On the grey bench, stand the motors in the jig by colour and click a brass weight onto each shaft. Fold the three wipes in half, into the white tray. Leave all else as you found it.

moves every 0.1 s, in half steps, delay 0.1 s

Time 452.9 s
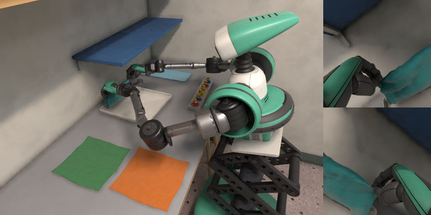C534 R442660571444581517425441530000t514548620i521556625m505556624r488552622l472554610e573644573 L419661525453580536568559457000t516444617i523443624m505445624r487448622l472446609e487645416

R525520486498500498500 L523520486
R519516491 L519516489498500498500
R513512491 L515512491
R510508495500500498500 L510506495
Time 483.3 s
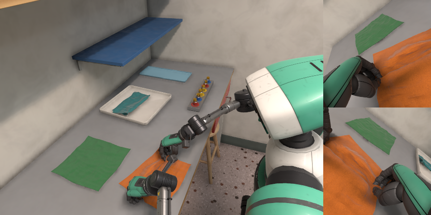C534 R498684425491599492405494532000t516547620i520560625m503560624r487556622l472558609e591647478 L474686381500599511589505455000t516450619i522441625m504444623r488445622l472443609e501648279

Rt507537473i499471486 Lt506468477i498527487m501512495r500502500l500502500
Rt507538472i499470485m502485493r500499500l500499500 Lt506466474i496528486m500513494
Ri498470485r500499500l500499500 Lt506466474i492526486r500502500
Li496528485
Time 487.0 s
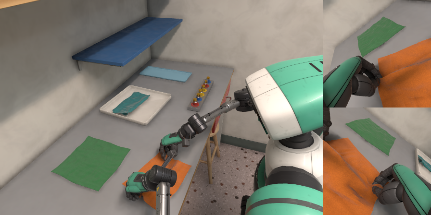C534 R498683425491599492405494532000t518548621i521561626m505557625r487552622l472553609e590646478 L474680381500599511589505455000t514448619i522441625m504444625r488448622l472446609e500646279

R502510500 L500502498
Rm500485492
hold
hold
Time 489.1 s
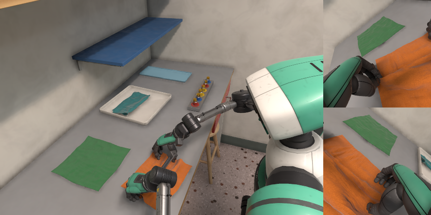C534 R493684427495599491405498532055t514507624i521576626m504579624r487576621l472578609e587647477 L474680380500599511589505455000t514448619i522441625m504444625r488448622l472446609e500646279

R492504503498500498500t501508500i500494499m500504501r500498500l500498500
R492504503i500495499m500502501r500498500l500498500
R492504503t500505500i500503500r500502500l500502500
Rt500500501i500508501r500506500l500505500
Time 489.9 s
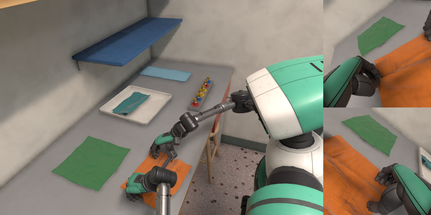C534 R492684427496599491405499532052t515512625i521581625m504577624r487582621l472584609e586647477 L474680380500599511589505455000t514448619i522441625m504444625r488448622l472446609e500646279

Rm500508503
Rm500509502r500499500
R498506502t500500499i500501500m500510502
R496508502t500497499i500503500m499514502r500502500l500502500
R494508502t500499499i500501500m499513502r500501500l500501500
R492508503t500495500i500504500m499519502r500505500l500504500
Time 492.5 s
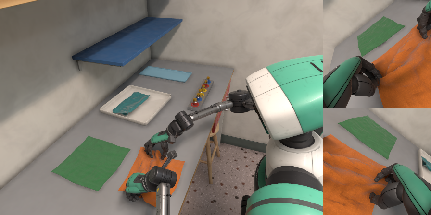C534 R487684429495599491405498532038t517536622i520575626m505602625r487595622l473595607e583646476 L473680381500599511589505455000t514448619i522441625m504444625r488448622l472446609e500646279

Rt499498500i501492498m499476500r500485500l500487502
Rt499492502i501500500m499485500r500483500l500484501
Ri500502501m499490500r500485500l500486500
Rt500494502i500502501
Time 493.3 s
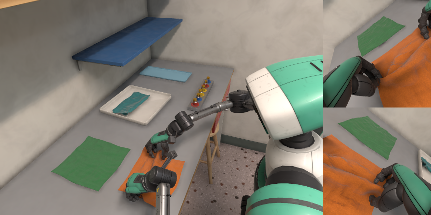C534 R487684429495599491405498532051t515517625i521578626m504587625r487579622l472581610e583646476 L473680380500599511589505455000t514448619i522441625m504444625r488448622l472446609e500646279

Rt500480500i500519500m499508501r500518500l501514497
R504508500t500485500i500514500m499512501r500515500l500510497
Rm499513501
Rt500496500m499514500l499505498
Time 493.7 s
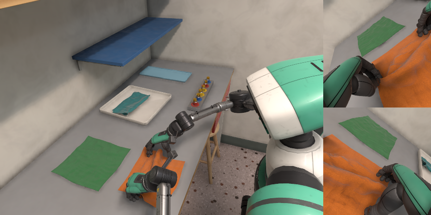C534 R488684429495599491405498532083t515496625i521598625m504591625r487599622l472597606e584646476 L474680380500599511589505455000t514448619i522441625m504444625r488448622l472446609e501646279

Rm499515500
Rm499516500l500502499
Rm499517500
Rm499517499
Rm499517499
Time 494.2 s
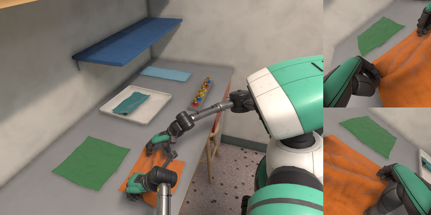C534 R488683429495599491405498532088t515495625i521598625m504597625r487599622l472599605e584646476 L474680380500599511589505455000t514448619i522441625m504444625r488448622l472446609e501646279

Rm499516499
Rm499514499
hold
hold
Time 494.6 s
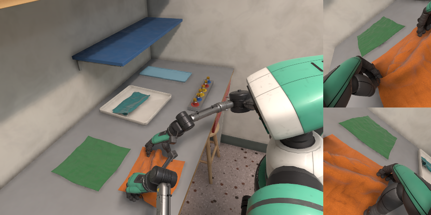C534 R488684429495599491405498532090t515495625i521598625m504602625r487599622l472599605e584646476 L474680380500599511589505455000t514448619i522441625m504444625r488448622l472446609e500646279

R494508504t500499500i500502500m498512499r500501500l500501499
R492508505t500497499i500504500m498513498r500503500l500503499
R490508507
R488508507t500497500i500502500m498513498r500504500l500504498
R486508507t500497499i500501499m498512498
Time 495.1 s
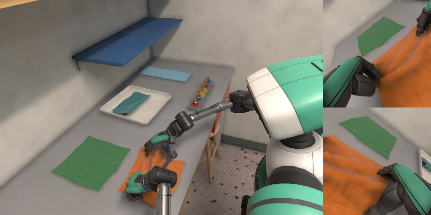C534 R487684429495599491405498532096t515492624i521603625m504605625r487602622l472601604e583646476 L474680380500599511589505455000t514448619i522441625m504444625r488448622l472446609e500646279

R488506507
R489506509t501498499i500503499m498513498r500503500l500502499
R489506509
R489506509m498509499
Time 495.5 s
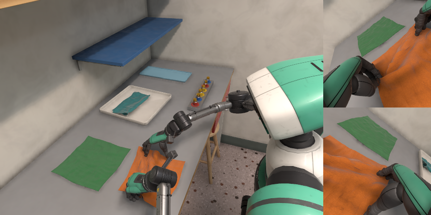C534 R485684430495599491405499531096t515489623i521602625m504610625r487606622l472604603e582647475 L474680381500599511589505455000t515448619i522441625m504444625r488448622l472446609e500646279

R490506507
R492500507m497507499
R496496504m497507499
R496488502m498503499
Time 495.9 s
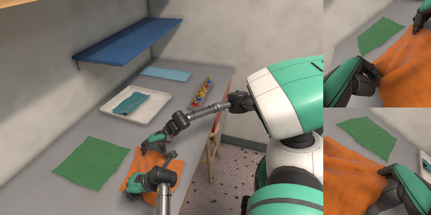C534 R484684431496600491405499532096t515488623i521605624m503615624r487607622l472604602e581646475 L474680381500599511589505455000t515448619i522441625m504444625r488448622l472446609e500646279

R500482498m500498500
R500486498m501493501
R502494500m502492501
hold
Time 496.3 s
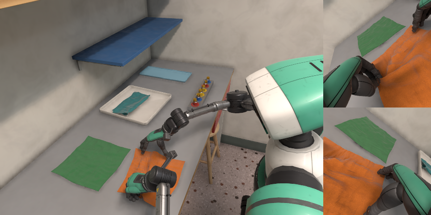C534 R483681431497599491405500532096t516488623i521605624m503612625r487607622l472604602e580646475 L473680380500599511589505455000t515448619i522441625m504444625r488448622l472446609e500646279

Rm501496501
hold
R500498500t500503501i500498500m500496500r500497500l500498501
R502496498m500497500
R502494498t500505502i500496501m500496500r500496500l500497502
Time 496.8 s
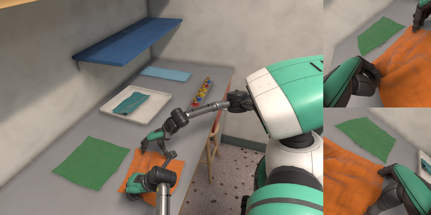C534 R484681431497599491405500532096t515489623i521603625m504605625r487605622l472603603e580646475 L473680381500599511589505455000t515448619i522441625m504444625r488448622l472446609e500646279

R502496498t500508502m500499500r500497499
R502498498t500521504i500494502m500496501r500495499l500497502
Rt500502500i500502499m500496500r500497500l500499500
R504500498t500499498r500495500l500497502
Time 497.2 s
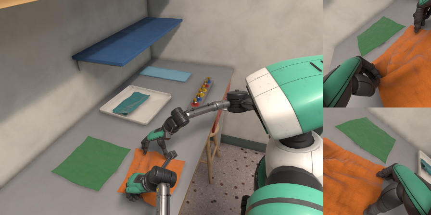C534 R484681430497599491405500532080t515503627i521595627m504601626r487600621l472600605e581646475 L473680381500599511589505455000t515448619i522441625m504444625r488448622l472446609e500646279

R504500496i500503498m500497499
Rt500499499i500499499m500496500r500495500l500496502
Rt499502500i500497500m500495500r500496500l500499500
R502500498t499505500i500496500m500495500r500495500l500496502
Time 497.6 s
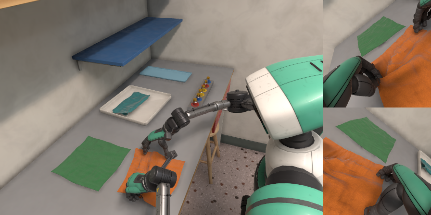C534 R484681430497599491405500532083t515499624i521597626m504596625r487595621l472597606e581646475 L473680381500599511589505455000t515448619i522441625m504444625r488448622l472446609e500646279

Ri500496500m500495500r500496500l500498501
R504498498t500504500m500495500r500495500l501493503
R504498498t500504500i500497500m500495500l501497501
Rt500505500i500496500m500495500r500495500l500495501
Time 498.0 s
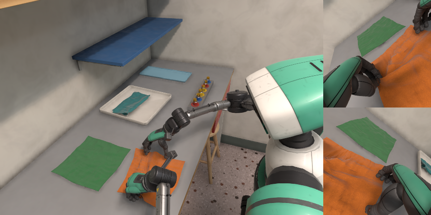C534 R485680430497599491405500532072t515504624i521592626m504590625r487589621l473591608e581646475 L473680381500599511589505455000t515448619i522441625m504444625r488448622l472446609e500646279

R502500498m500495500r500496500l500496500
R502500498t500504500i500492500m500495500r500495500l499497500
R502500496t500504500i500496500m500495500r500496500l499500499
R504500496t500504500i500492500m500495500r500495500l499502499
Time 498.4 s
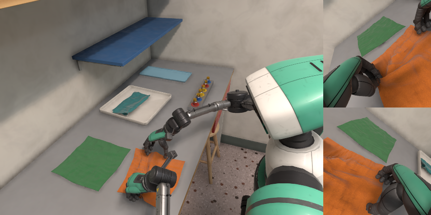C534 R485680429497599490405500532061t515509624i521585626m504584625r487584621l473583611e581646475 L473680381500599511589505455000t515448619i522441625m504444625r488448622l472446609e500646279

Rt500504500i500496500m500496500r500496500l499503498
Rt500504500i500496500m500495500r500495500l499498498
R502500498500500502500t500504500i500495500m500496500r500496500l499508498
Rt500504500m500495500r500495500
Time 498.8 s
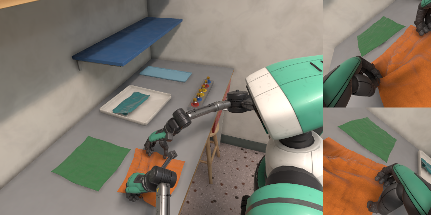C534 R486681429497599490405500532050t515514624i521580626m504578625r487578621l473581611e581646475 L473680381500599511589505455000t515448619i522441625m504444625r488448622l472446609e500646279

R504500498t500504500i500495500m500496500r500496500
R504498498t500504500i500494500m500495500r500495500
Rt500504500i500494500m500496500r500496500
R502502498t500504500
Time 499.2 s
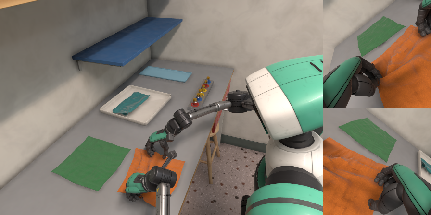C534 R486681428496599490405499532039t515518624i521573626m504572625r487573621l472590609e582646475 L473680381500599511589505455000t515448619i522441625m504444625r488448622l472446609e500646279

R500508498t500504500
R500514498t501507499i500496499m500498499
R500514500t501517496i500489497m500494498r500493500
R502512500t500502500i500498500m500499500r500498500l500496500
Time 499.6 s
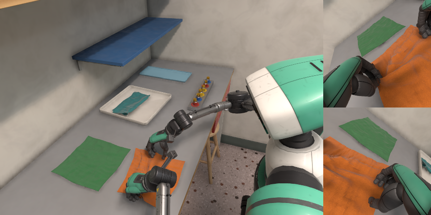C534 R486682428496599491405499532029t515525624i521568625m504570625r487571621l472590609e582647475 L473680381500599511589505455000t515448619i522441625m504444625r488448622l472446609e500646279

R502510500t499496501i500504501m500502501r500501500l500485501
R502508500
hold
Rm499504501l500495499
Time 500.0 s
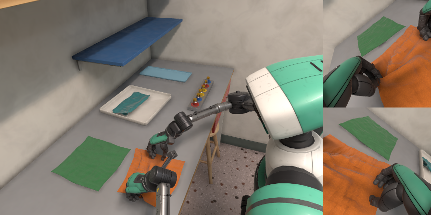C534 R486684428495599491405499532029t515524624i521569625m504568624r487570622l472576610e582647475 L474680381500599511589505455000t515448619i522441625m504444625r488448622l472446609e501646279

hold
Rm499505502
Rt501501500i500498500m500502502r500498500l500498500
R502504500t501510498i500494499m500500501r500494500l500494500
R504506500t503523493i500487496m500496499
R506506498t505538483i500479493m500490497r500495500l501495500
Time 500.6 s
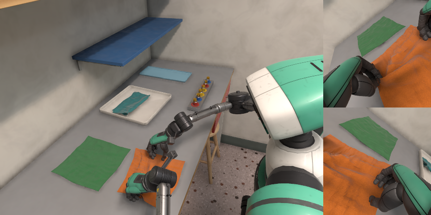C534 R486684428495599491405498532022t515529623i521566625m504568624r487567622l472569609e582647475 L473680380500599511589505455000t515448619i522441625m504444625r488448622l472446609e500646279

Rt505535482i499480492m500488496r500497500l501497500
R508504497t498484507i500508504m500502502r501500500l501500500
R508504497t498480509i500505503m500503503r500499500l500499500
R508504497t500491505i501500501m500503503r500498499l500495500
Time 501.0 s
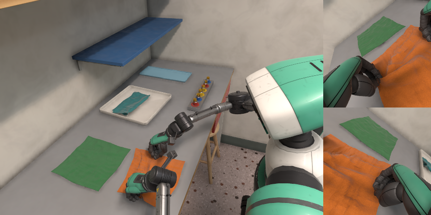C534 R487684428495599491405498532001t516545620i520560624m504562623r488566622l473566609e583647475 L473680381500599511589505455000t515448619i522441625m504444625r488448622l472446609e500646279

R508504497t499492502i501501501m500500502r500496500l500499500
Ri500501500r500497500
Rl500502500
Rm500498501
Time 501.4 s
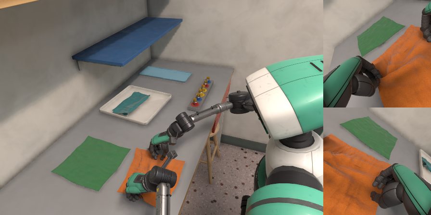C534 R488683428495599491405498532015t515533624i521562625m504564625r488563622l473564609e583647476 L473680381500599511589505455000t515448619i522441625m504444625r488448622l472446609e501646279

hold
R504508498500500498500m500497500
hold
hold
R506502500t500497500i500502500m501500500r500503500l500503500
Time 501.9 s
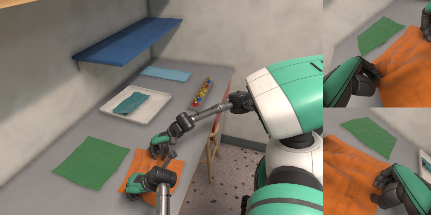C534 R488683428494599491405498532017t515531624i521563625m504563626r488562622l473565609e583647475 L473680381500599511589505455000t515448619i522441625m504444625r488448622l472446609e500646279

R506496500i500503500m500501500r500504500
R506492500t500495500i500505500m500504499r500506500l500505500
R504488500t500498500i500502500m500503499r500502500l500502500
R502490500t500494500i500505500m500506500r500505500l500506500
